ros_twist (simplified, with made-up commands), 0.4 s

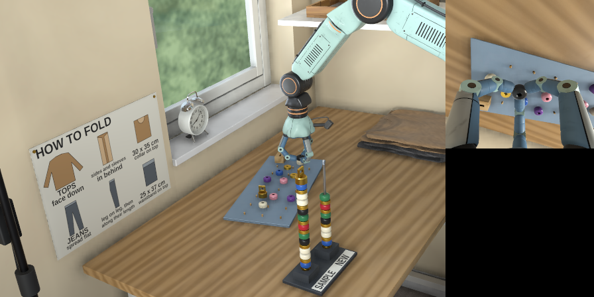R 562 -24 50, 0 0 -100, 2 100 0, 19, tips 0 -18 132, 15 9 132, -15 8 132. Base. Camera -259 1373 817, 57 -72 -40, -80 -59 -10

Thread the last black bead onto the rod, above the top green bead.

twist: {linear: {x: -0.100, y: 0.130, z: 0.167}, angular: {x: 0.00, y: 0.01, z: 0.02}}
gripper: {position: 0.004}
thumb: {thumb_x: 0.000, thumb_y: 0.000, thumb_z: 0.000}
index: {index_x: 0.000, index_y: 0.000, index_z: 0.000}
middle: {middle_x: 0.000, middle_y: 0.000, middle_z: 0.000}
cmd_vel: {linear: {x: 0.000, y: 0.000}, angular: {z: 0.000}}
